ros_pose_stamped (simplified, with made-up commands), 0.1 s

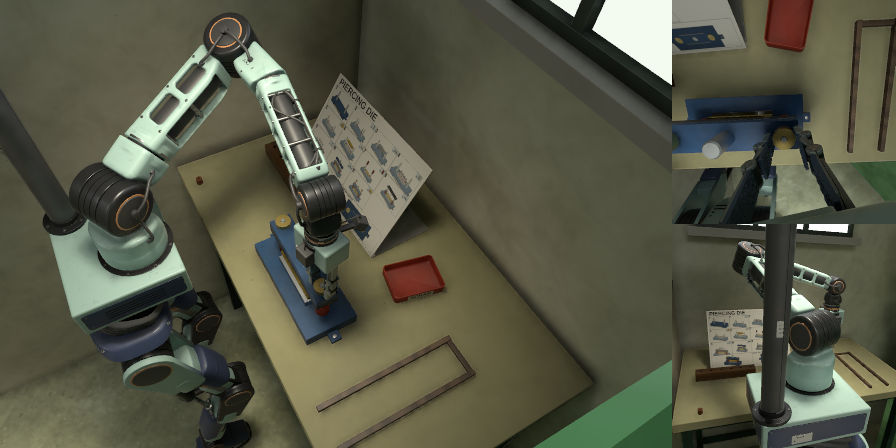R 342 -222 154, 0 0 -100, 21 -98 0, 35. Base. Camera 88 -711 1099, 30 52 -80, 88 -48 2
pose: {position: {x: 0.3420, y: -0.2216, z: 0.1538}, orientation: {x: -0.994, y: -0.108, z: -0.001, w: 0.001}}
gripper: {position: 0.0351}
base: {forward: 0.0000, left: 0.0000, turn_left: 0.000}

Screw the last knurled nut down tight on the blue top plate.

pose: {position: {x: 0.3409, y: -0.2217, z: 0.1538}, orientation: {x: -0.994, y: 0.105, z: -0.001, w: 0.000}}
gripper: {position: 0.0258}
